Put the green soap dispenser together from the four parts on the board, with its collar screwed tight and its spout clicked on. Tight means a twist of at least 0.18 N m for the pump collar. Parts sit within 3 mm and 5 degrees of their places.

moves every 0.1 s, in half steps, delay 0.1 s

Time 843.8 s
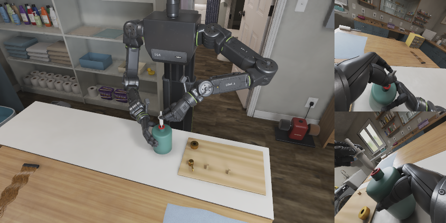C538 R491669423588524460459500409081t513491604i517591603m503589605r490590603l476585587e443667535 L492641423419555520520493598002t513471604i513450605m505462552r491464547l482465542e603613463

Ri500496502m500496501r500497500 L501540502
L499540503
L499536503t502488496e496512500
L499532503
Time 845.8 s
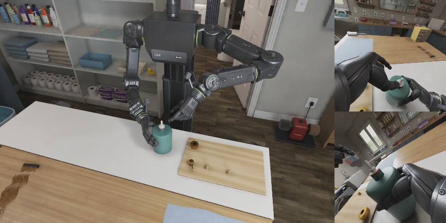C538 R491669423588524460459500409081t512491603i517593603m504589605r490589602l476585587e444668535 L503637420431570519520493598029t513489605i513431605m505463558r492466551l482467546e607605464

L515468499496502482500i500496500m500500503r500500502
Ll501500501
L503490501m500500501r500500502l501500501
Ll500500501
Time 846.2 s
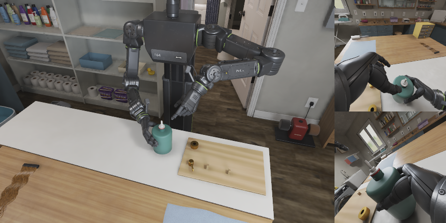C538 R491669423588524460459500409081t512491603i517593603m504589605r490589602l476585587e444668535 L505632420438577518520493598040t513497605i512424605m505464562r492466554l482467548e607601464

Lr500500501l500500501
Ll500500502
Ri500494502m499497500r500497501
hold
Lt500502500i501498500m500500504
Lt500506500i503493500m499496519
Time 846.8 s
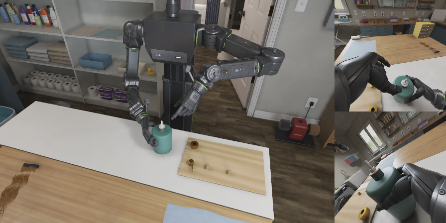C538 R491669423588524460459500409081t512491603i517592603m503589605r490589602l476585587e444668535 L505632420439577518520493598041t513497605i512424605m505464562r492466555l482467550e607601463

Lt500510500i505490500m498476537
Lt500511499i505491500m499456537
Li505494499m500456523
Lt500504499i503497499m502468506
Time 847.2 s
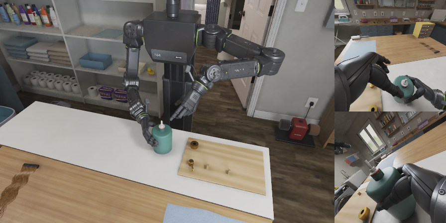C538 R491669423588524460459500409081t512491603i517592603m503589605r490589602l476585587e444668535 L505632420439577518520493598072t513508604i518413605m503434603r492466555l482467550e607601463

Lm502484500
hold
hold
L504502504493500499500
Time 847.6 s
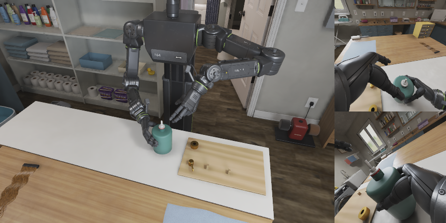C538 R491669423588524460459500409081t512491603i517592603m503589605r490589602l476585587e444668535 L505632420439577518520493598081t512511603i520413605m506410605r492466555l482467550e607601463

L509504505484502499500
L519508506472502498500
L524510508464504495500
L529512510457506494500
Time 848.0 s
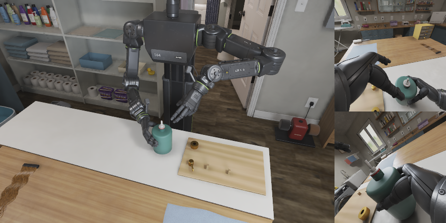C538 R491669423588524460459500409081t512491603i517592603m503589605r490589602l476585587e444668535 L507633420439579511521502598081t512511603i520413605m506410605r492466555l482467550e609601465

L530514512453506494500
L535518512450506494500
L537524511452508493500t500497501i500503501m500503500
L544540512460508482500t500492501i500508500m500509500
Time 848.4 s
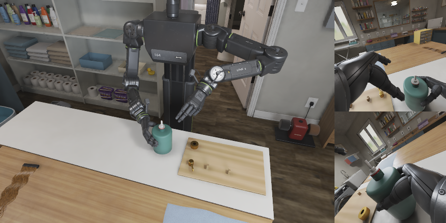C538 R491669423588524460459500409081t512491603i517592603m503589605r490589602l476585587e444668535 L512635420442581493524526594081t512511603i520413605m506410605r492466555l482467550e614603471

Ri500496502m501496501r499497501 L548556512469510473500t500489501i500511500m500512500
L550570511486508462500t500488500i500509499m500512500
L548578507498506456500t500495501i500498500m500501500
L545580505510502453500t500493500i500502500m500504500r500500499l500500499
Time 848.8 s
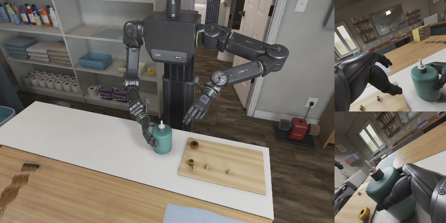C538 R491668423588524460459500409081t512491603i517594602m504589605r489589602l476585587e444668535 L520644421453587482533536587062t513498604i520425605m506423605r492466555l482467550e618603476

L540582505516500452500t500496500i500503500r500501500l501500500e486502480
L529584506521500452500t500498500i500504500m500505500e475506468
Ri500493502m500497500r500499500 L520584504521500452500t500501500i500499500m500501500r500500501
L508580503518500455500t500495500i500502500m500503500r500499500l500500499
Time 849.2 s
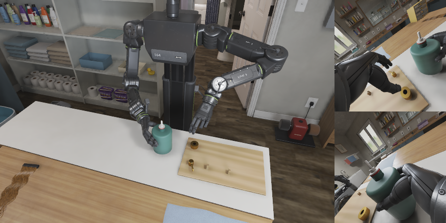C538 R491668423588524460459500409081t512491603i517594602m504588605r489589603l476585587e444668535 L527658421476597490540519590056t513494605i520426605m506426605r492467555l483467550e616604474

L501572502516500461500t500500499i500502500l499500500
Ri500496502r500497501 L498554501512500470500t500499500i500501500
L496538502509500478500t500495500i500504500m500504500r500500499l500500499
Lt501500500i500501500m499500500r500501500l501500500
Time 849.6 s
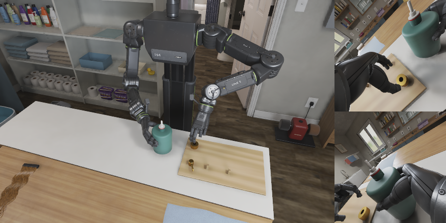C538 R491669423588524460459500409081t512491603i517593603m504589605r489589602l476585587e444667535 L528669422496600498543503590053t512493605i520427605m506428605r492466555l482467550e610607468

Lt500501500i500501500m500499500
L499502503r500500501
hold
hold
hold
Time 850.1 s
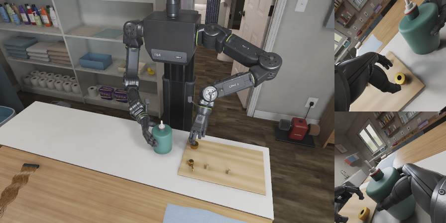C538 R491669423588524460459500409081t512491603i517594602m504588605r489589603l476585587e444667535 L528671422500600500543500590052t513493605i520429605m506428605r492466556l482467550e608608466

L499516503t500498500i500502500m500503500
L499532503t500496500m500502500
L501544502t500498500
Rm499497501r500499500 L501546502t500496500i500502500m500502500
L499542503t500500499i500501500m500501500
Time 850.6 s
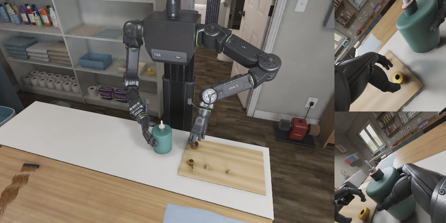C538 R491669423588524460459500409081t512491603i517594602m504588605r489589603l476585587e444667535 L528675422500600500543500590048t513490605i520430605m506430605r492466556l482467550e607610466

L499536503t500501500
L499524503
Lt500501500
hold
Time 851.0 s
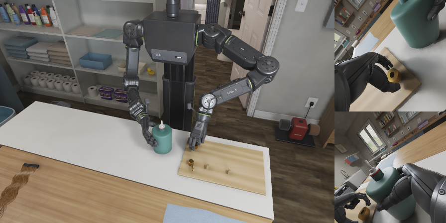C538 R491668423588524460459500409081t512491603i517594602m503588606r489589602l476585587e444667535 L528681422500600500543500590047t513491604i520431606m506431605r492466556l482467550e606613465

Lt500497500i500503500m500503500
Lt500492500i500508500m500509500
Lt500488500i500512500m500512500
Lt500489500i500512500m500512500
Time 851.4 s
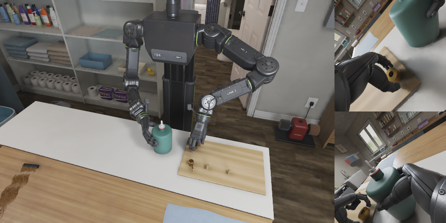C538 R491668423588524460459500409081t512491603i517594602m503588606r489589602l476585587e444667535 L528682422500600500543500590041t513488604i520434606m506434605r492466556l482467550e606613466

Li500506500m500506500
Lt500497499i500502499m500502499
Lt501490497i499503498m500503497r500500498l500500498
Lt501484496i499506498m499506497
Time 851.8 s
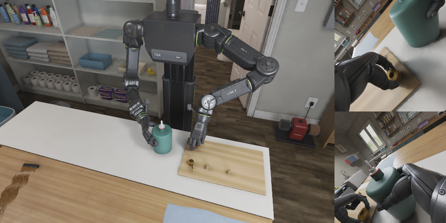C538 R491669423588524460459500409081t512491603i517594602m503589606r489589602l476585587e444667535 L528682422500600500543500590030t513484605i520441606m506441606r492466556l482467550e606613466

Lr500500497
Lt501485497i499508499m500508498l501500498
Li499508498r500500498
Lr500500498l501500498
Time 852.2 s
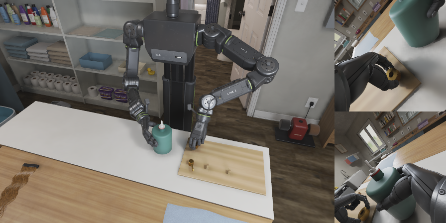C538 R491669423588524460459500409081t512491603i517594602m503588606r489589602l476585587e444667535 L528682422500600500543500590029t513482604i520441605m505441605r492466553l482467548e606613466

hold
Lr500500498l500500498
hold
Lr500500498l500500498
hold
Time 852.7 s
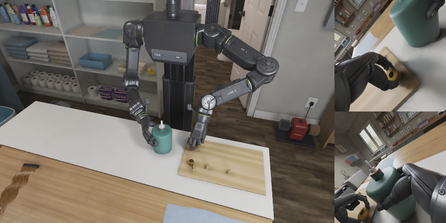C538 R491669423588524460459500409081t512491603i517594602m503588606r489589602l476585587e444667535 L528682422500600500543500590029t513483604i520441605m506441605r492466550l482467545e606613466

L499494503
L499476503498500501500r500499499l500499499
L498452501497498504500
L497424499490494512500e520468508
L492402497481490520500
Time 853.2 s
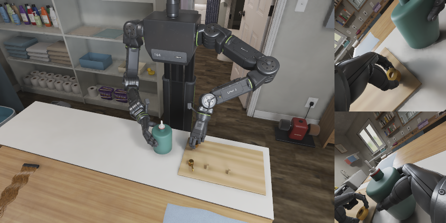C538 R491668423588524460459500409081t512491603i517594602m503588606r489589602l476585587e444667535 L528679421500600499542501591029t513483604i520442605m506441605r492466548l482466543e607612466

L489390496474486529500t502485497r499499499l500499500
Rt499509502i500492502m501497500r500498501 L488386495470482535500
L488386495469480536500
L485388492469480536500
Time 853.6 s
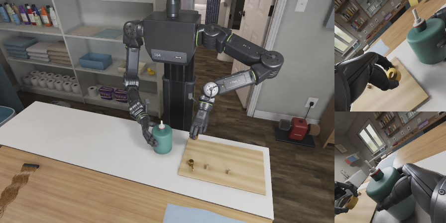C538 R491669423588524460459500409081t512491603i517593603m503589606r489589602l476585587e444668535 L526663420487598488535516592029t513483604i520442605m506441605r492465548l482465543e611607469

Ri500496501 L471394487467480537500
L457406481469480536500
L434420475477476529500
L420434473486472522500e421526430
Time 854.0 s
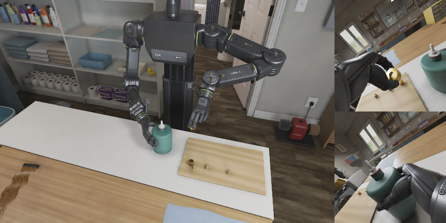C538 R491669423588524460459500409081t512491603i517591603m504589605r489589603l476585587e444668535 L522647418472591469520537591029t513483604i520442605m506441605r491465547l482465543e613606470

L420454479500472509500
Rt501509503i500496502m500496501 L433470491511476499500
L443484502519482493500e416452430
L449492510523482488500e412376425
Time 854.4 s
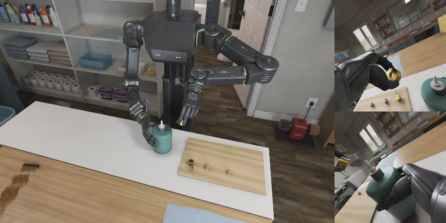C538 R491669423588524460459500409081t512491603i517591603m504589605r490589603l476585587e444668535 L511638413469587462504541591029t513483604i520442605m506441605r491465547l482465543e601610460

L454494511524480486500e399324432
Ri500495502m500497500r500499500 L461496515527476482500e389316448
L462500519530472479500e376336465
L461502524533470477500e370364480
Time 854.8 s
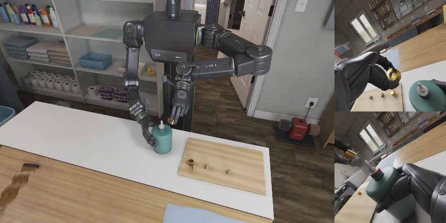C538 R490669423589524460459500409081t512489603i517592603m504589606r490589603l476585587e443667535 L503638415478593472497528596029t513483604i520442605m506441605r491465547l482465543e586590449

L454504529536468478500e366392490
L451506531536470478500e372418499
L454506529533474481500e387444502
L461510526528478484500e409462505
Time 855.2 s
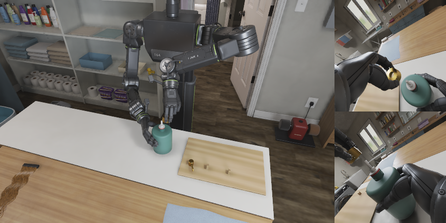C538 R490669423589524460459500409081t512489603i517593603m504589605r490590602l476585587e444668535 L496640419492599487483512598029t513483604i520442605m506441605r491465547l482465543e567571447

L473520518520486490500e429474506
L486532512513492494500e447484506
L495536507e460492504
L499534503e472496503
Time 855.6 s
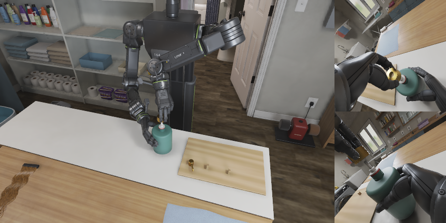C538 R490669423589524460459500409081t512489603i517593603m504589605r490590602l476585587e444668535 L491643423500600499475501597029t513483604i520442605m506441605r491465547l482465543e554566447

L501522502
L501512502
hold
hold
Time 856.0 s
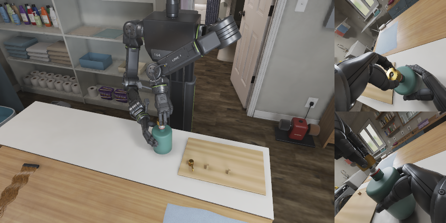C538 R490668423589524460459500409081t512489603i517593603m504589605r490590602l476585587e444668535 L491647423500600500474500597029t513483604i520442605m506441605r491465547l482465543e551565448

hold
L501500502
Rt502512503m499497501 L503504501e494498501
L504510498e490496503
L504516498e484494504
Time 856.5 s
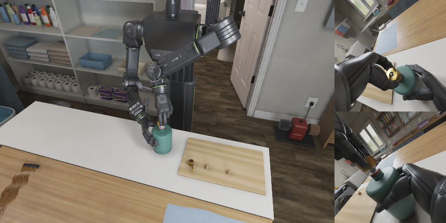C538 R490668423589524460459500409081t512489603i517593603m503589605r490590602l476585587e444668535 L491648423500600500474500597029t513483604i520442605m506441605r491465547l482465543e550565448

L502518499e482494504
L501518502
L501516502
L501514502
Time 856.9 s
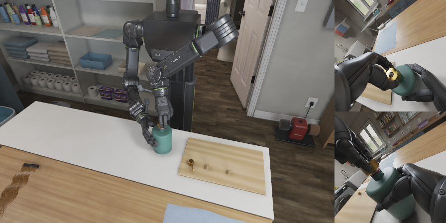C538 R490669423588524460459500409081t513491604i517593603m503589606r490590602l476585587e444668535 L491650423500600500474500597029t513483604i520442605m506441605r491465547l482465543e548564448

L501514502t500484497i499507499r500499499
L503514501
L503514501
hold
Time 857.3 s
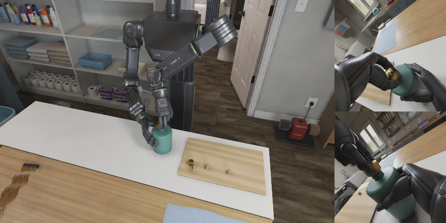C538 R490668423588524460459500409081t513491604i517593603m503589606r490590602l476585587e444668535 L491652423500600500474500597029t513483605i520442605m506442604r491464547l482465543e547565448

hold
L501510502m500505499
hold
Rt500509502m500496500r500498501
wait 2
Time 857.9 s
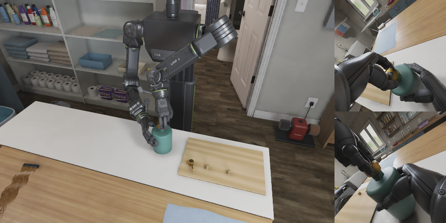C538 R491668423588524460459500409081t512491604i517593603m503589605r490590603l476585587e444668534 L491652423500600500474500597029t512484605i520443605m505442604r491464547l482465543e547565448

L503512501t502484496
L503514501
L504514500
hold
L507512501
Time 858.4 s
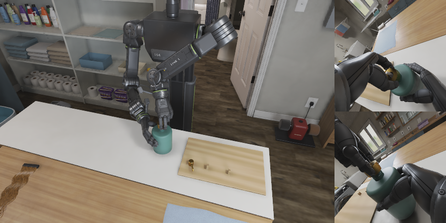C538 R491668423588524460459500409081t512491604i517593603m503589605r490590603l476585587e444668534 L491653423500600500474500597029t512484604i520442605m505442605r491464547l482465543e547565448

L506504504
L505500506500498500500
L504500507
L501500506t502485497i498509498m500507498
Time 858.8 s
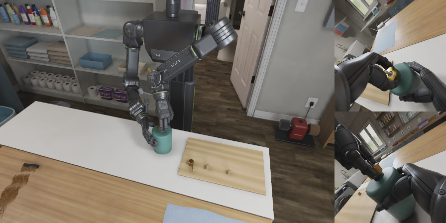C538 R491669423588524460459500409081t512491603i517592603m503589605r490589603l476585587e444668535 L492654423500600500474500597029t513482604i521441606m506441605r491464547l482465543e547566448

L498500505
L497500504
L498500501
hold
L499500498
L502502499
L504502503
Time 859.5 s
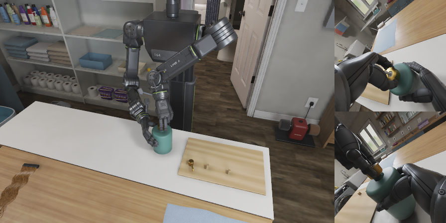C538 R491668423588524460459500409081t512491603i517592603m503589605r490589603l476585587e444668535 L491654423500600501473499596029t512482604i520441606m506440606r491464547l482465543e547566448

L504504503
hold
L502504504
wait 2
L501502502
L500498500
L502498499t503486497i498509497m500508497
L504498500
L505498502
L506498504
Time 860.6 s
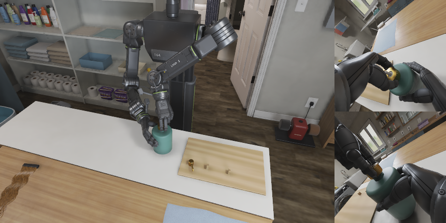C538 R491668423588524460459500409081t512491603i517592603m503589605r490589603l476585587e444668535 L492654423500600501474499596029t513482604i520441605m506441605r491464547l482465543e547566448

L505498506
L502498508
L499498507
L496498506
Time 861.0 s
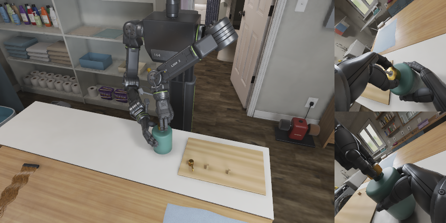C538 R491669423588524460459500409081t512491603i517592603m503588605r490589603l476585587e444668535 L492654423500600501474499596029t515482604i520440605m506441605r491464547l482465543e548566448

L496498504
L494498501
L497498499t500487498i498511498
L498498496
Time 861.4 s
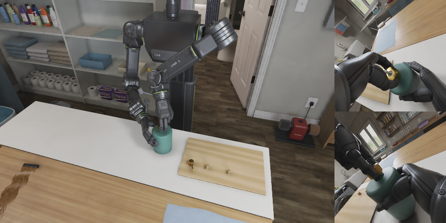C538 R491669423588524460459500409081t512491603i517592603m503588605r490589603l476585587e444668535 L492654423500600501473499596029t514481604i520440605m506440605r491464547l482465543e547566448

L500500500
Rt501510503m501497501r500499500 L502502504
L503504505t502485497i499508498m500507498
hold
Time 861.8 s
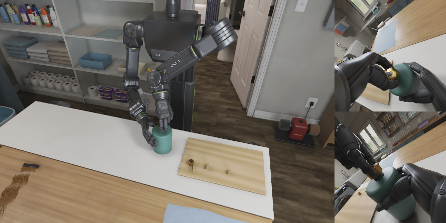C538 R491668423588524460459500409081t512490603i517592603m503589605r490589603l476585587e444668535 L492654422500600501473499596029t513482604i519441606m506441605r491464547l482465543e547567447

L502504504
hold
hold
L501498502
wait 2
Lt500486497
Rt502519503i499492502m499495500 L501500502500502500500t500491499i499506499m500505499
Rt502530504i499486504m499492501r500498500 L502502504498508501500t500499500i500501500m500501500
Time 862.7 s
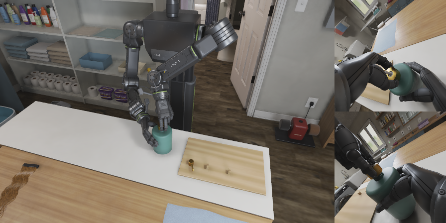C538 R490669423589524460459500409081t512489603i517592603m504589606r490589603l476585587e444668535 L492654423500600501473499596029t513482604i520441606m506441605r491464547l482465543e548567447

Rt502531503i499485504m499491501r500497501 L502504504498528501500
Rt502532503i500482505m500487501r500496501l500498501 L500504504498568501500t500499500i500501500m500501500e563516491
Rr500495501l500497501 L500504504500608500500e614548486
Rr500496501 L500502504500636500500e649570489
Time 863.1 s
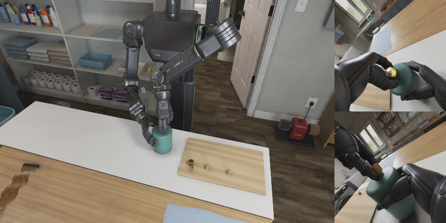C538 R490668424589524460459500409081t512492604i517592603m503588606r490589603l476584588e444668535 L491654423500600500493500600031t514483605i520439606m505439606r491464547l482465543e551567447

Rt502534503 L504500503500650500500m500502499e648566501
L504500504499656503500m500503499e626550511
L504500504499650503500i500503499
L504498503498632505500t500498499m500504499e539494512
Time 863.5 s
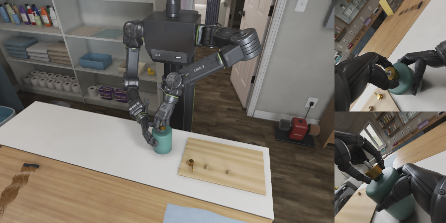C538 R490668423588524460459500409081t512491604i517591603m503587606r490588603l476582588e443668535 L492655423502600502566497575032t514482605i520438606m505438606r491464547l482465543e571575446

L502496499498614505500t500499500i499505499m501505499e527516505
L501496497498602505500t500499500i499505499m501507499e530568497
L501498497498610505500t499499500m500504499r500502509l500502507e524616490
L502498499501620506500t499495499i500504499r500501504l500501504
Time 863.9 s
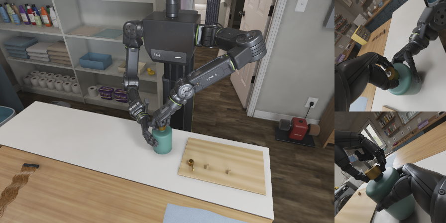C538 R490668423588524460459500409081t512491604i517591603m503587606r490588603l476582588e444668535 L492655423503600500597497523030t514482605i520440606m506439606r491464547l482465543e578578447

L503496501504598507500t499497500i500501500m500500499r500500501l500500501
L502496504504554507500t499500500i500499500m500499500r500500496l501500497
L501496502502490504500t499501500i500498500m500498500r500499496l500499496
L501498502500436500500t499502500i500498500m500498500r500499497e517460507
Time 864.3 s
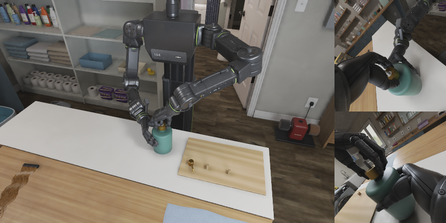C538 R490668423588524460459500409081t513491604i517591603m503587606r490588603l476582588e444667535 L492655423500600500597500477032t514482605i520438606m506438606r492465549l482466545e578593446

L501498502500402500500t500503500i500497500m500497500
L500496504499390503500t500504500i500496500m500496500e509438509
L499496507499388503500i499496500e512482505
L499494507499382503500r500500501l501500501
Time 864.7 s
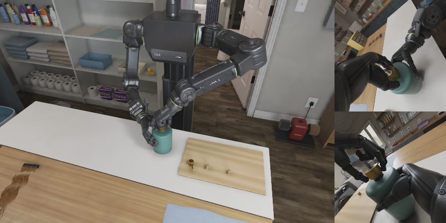C538 R490668423588524460459500409081t513491604i517591603m503587606r490588603l476582588e444667535 L492655423502600500597498525039t514486605i520434606m506434606r492464547l481465543e581585447

L498492501497368504500t499501500i500499500r500500503l500500502
L496490497496354504500i501501500m500501500r500501503l500501503e446518482
L496490497496346504500t499499500r500502506l500502506e412496476
L495490498495344503500t499495500i500505500m500506500r500502506l501502505e375458477
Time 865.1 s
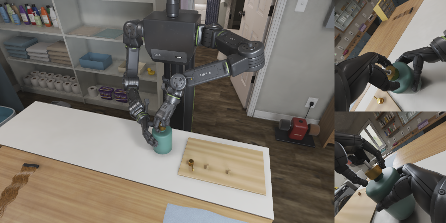C538 R490668423588524460459500409081t512491604i517591603m503587606r490588603l476582588e444667535 L492655423501600502559497581041t513487605i520433606m506433606r492465550l481466546e579587446

L497492499496344500500i500506500e346426487
L500492500495374498500t500495500i500506500m500506500r500500502e359420498
L503494501494424496500t500496499i500502499m500503499e402434506
L504494500496496497500t501488497i499505498m499507497r500499498l500499499e463446511
